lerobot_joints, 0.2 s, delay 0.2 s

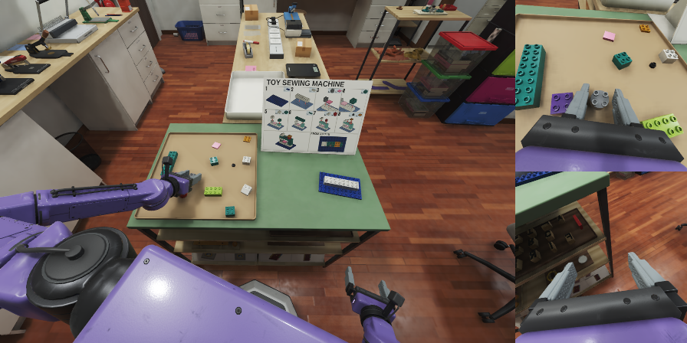R joints 130 135 -15 130 147 -43 -90, 336 -260 719, 82 0 -57, 0 -100 0, 94. L joints 74 105 62 127 -23 32 91, 421 438 807, 80 6 -60, 7 -100 0, 44. Torso joints 726. Base. Head 23 54. Camera 118 29 1433, 54 23 -81, 39 -92 0
{"right_j1.pos": 129.8, "right_j2.pos": 135.0, "right_j3.pos": -14.5, "right_j4.pos": 130.5, "right_j5.pos": 147.2, "right_j6.pos": -43.4, "right_j7.pos": -90.1, "right_grip.pos": 100, "left_j1.pos": 73.6, "left_j2.pos": 105.4, "left_j3.pos": 61.9, "left_j4.pos": 127.4, "left_j5.pos": -23.2, "left_j6.pos": 31.5, "left_j7.pos": 91.0, "left_grip.pos": 46, "t1.pos": 726.4, "forward.pos": 0.0, "left.pos": 0.0, "turn_left.pos": 0.0, "pan.pos": 23.0, "tilt.pos": 53.7}

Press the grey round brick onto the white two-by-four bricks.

{"right_j1.pos": 129.8, "right_j2.pos": 135.0, "right_j3.pos": -14.5, "right_j4.pos": 130.5, "right_j5.pos": 147.2, "right_j6.pos": -43.4, "right_j7.pos": -90.2, "right_grip.pos": 100, "left_j1.pos": 73.6, "left_j2.pos": 105.4, "left_j3.pos": 61.8, "left_j4.pos": 127.4, "left_j5.pos": -23.2, "left_j6.pos": 31.5, "left_j7.pos": 91.1, "left_grip.pos": 21, "t1.pos": 726.4, "forward.pos": 0.0, "left.pos": 0.0, "turn_left.pos": 0.0, "pan.pos": 23.0, "tilt.pos": 53.7}
